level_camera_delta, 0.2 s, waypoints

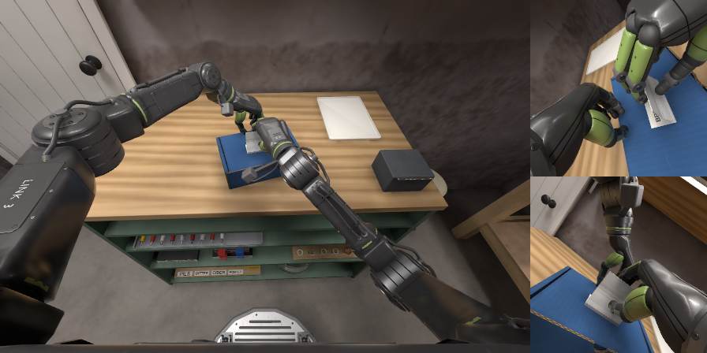R -16 435 481, -23 76 60, -27 -65 71, 16, tips 15 32 124, 23 63 125, 6 63 125, -10 41 66, -21 39 59. L -48 463 555, -1 100 6, -90 2 -43, 20, tips 13 -30 124, 21 -64 125, 4 -64 126, -13 -65 122, -28 -68 110. Base. Head 0 52. Camera 559, 0 79 62, 100 0 0

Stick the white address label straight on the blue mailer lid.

R503495492500500500499t500500500m500500500r500500500l500500500 L499504500500500500501t502501501i500500500m500500500l500500500 B500500500 E500500
